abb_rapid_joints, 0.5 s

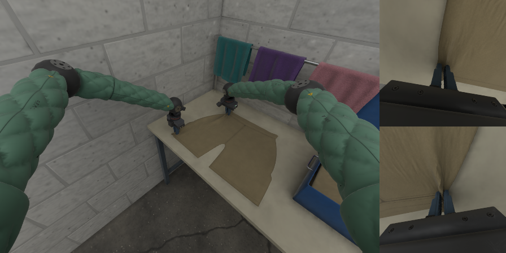R joints 84 18 -122 43 -79 59 -107, 1055 -275 17, 12 -13 -98, 73 69 0, 7. L joints 91 21 -126 79 -82 55 10, 864 85 17, 0 0 -100, -72 -69 0, 7. Torso joints 799. Base. Head 0 43. Camera 150 -1 743, 72 0 -69, 0 -100 0
T_ROB_R: MoveAbsJ [83.5,18.1,-122.0,43.2,-79.2,59.0,-106.6], vmax, fine, tool0;
T_ROB_R: g_MoveTo 7.5;
T_ROB_L: MoveAbsJ [90.8,20.6,-126.0,78.9,-81.7,54.8,9.6], vmax, fine, tool0;
T_ROB_L: g_MoveTo 7.1;
Set_torso [799.2];
Set_base [0.0,0.0,0.0];
Set_head [0.1,42.9];

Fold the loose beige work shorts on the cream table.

T_ROB_R: MoveAbsJ [86.0,20.0,-122.2,47.5,-79.9,59.7,-104.7], vmax, fine, tool0;
T_ROB_R: g_MoveTo 4.1;
T_ROB_L: MoveAbsJ [94.1,21.9,-125.2,82.8,-81.5,56.9,11.4], vmax, fine, tool0;
T_ROB_L: g_MoveTo 6.7;
